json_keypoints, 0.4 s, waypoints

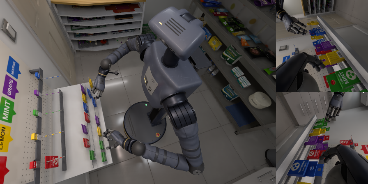R 432 -154 135, 63 5 -77, 6 99 12, 62, tips 14 8 124, 23 85 126, 6 85 125, -10 40 66, -21 39 60. L 424 185 119, 85 1 -53, -2 100 0, 58, tips 15 -10 124, 24 -83 125, 6 -83 125, -10 -40 66, -21 -40 59. Base. Camera 346 311 948, -23 -42 -88, -94 31 9
{"right": {"points": [356.5, -160.5, 227.4, 429.9, -194.7, 129.8, 434.6, -113.3, 139.3], "thumb": [14.5, 8.3, 124.2], "index": [23.4, 85.3, 125.6], "middle": [6.0, 85.5, 125.3], "ring": [-10.0, 39.9, 66.1], "little": [-21.0, 38.8, 59.7]}, "left": {"points": [322.4, 183.9, 181.9, 423.8, 224.5, 118.6, 425.0, 146.3, 118.8], "thumb": [14.8, -10.1, 124.1], "index": [24.1, -83.2, 125.1], "middle": [6.3, -83.5, 125.3], "ring": [-10.0, -40.4, 65.8], "little": [-21.2, -39.6, 59.1]}, "base": [0.0, 0.0, 0.000]}

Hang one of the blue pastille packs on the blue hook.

{"right": {"points": [338.2, -130.1, 204.5, 422.5, -171.7, 119.4, 422.8, -89.6, 119.2], "thumb": [14.6, 8.4, 124.3], "index": [23.4, 85.5, 125.6], "middle": [6.0, 86.0, 124.6], "ring": [-10.1, 40.0, 66.2], "little": [-20.7, 38.7, 59.7]}, "left": {"points": [322.3, 183.9, 181.9, 423.7, 224.3, 118.6, 425.0, 146.4, 118.8], "thumb": [14.9, -9.9, 124.0], "index": [24.2, -84.0, 125.1], "middle": [6.2, -83.4, 125.3], "ring": [-10.0, -40.4, 65.4], "little": [-20.9, -39.6, 59.1]}, "base": [-0.1, 0.0, 0.000]}
